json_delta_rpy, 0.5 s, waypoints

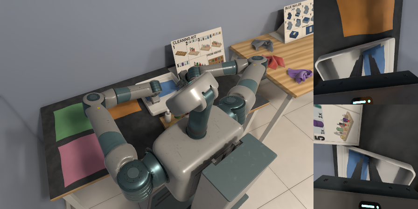R 569 -391 828, 53 -2 -85, -83 17 -52, 22. L 609 -182 828, 50 -19 -85, 84 -17 52, 22. Base. Camera -184 315 1810, 55 -38 -75, -60 -80 -4

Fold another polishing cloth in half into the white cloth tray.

{"right": {"position": {"x": -14.9, "y": 2.9, "z": 24.5}, "rotation": {"roll": 0.0, "pitch": 0.1, "yaw": 0.0}, "grip": 0.27}, "left": {"position": {"x": -15.2, "y": 2.8, "z": 25.0}, "rotation": {"roll": -0.1, "pitch": -0.2, "yaw": 0.0}, "grip": 0.27}, "base": {"forward": -0.1, "left": -0.1, "turn_left": 0.0}}
